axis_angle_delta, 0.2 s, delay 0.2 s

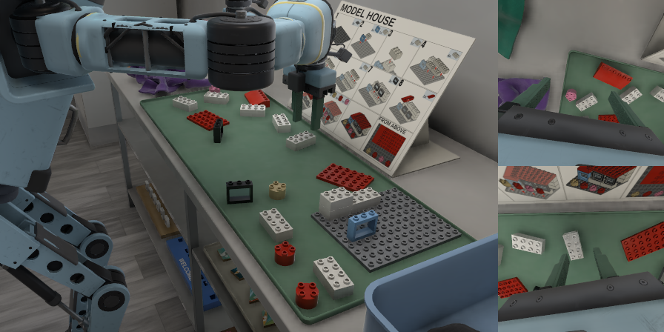R 543 -299 73, 1 0 -100, 21 -98 0, 46. L 560 84 111, 0 0 -100, 0 -100 0, 110. Base. Camera 21 -1085 490, 38 78 -50, 90 -44 0

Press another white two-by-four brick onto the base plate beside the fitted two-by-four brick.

right position: 0.2 1.7 -1.5; rotation: 0.04 0.01 1.00 0.7
left position: 0.0 0.0 0.1; rotation: -0.41 -0.90 0.13 0.1
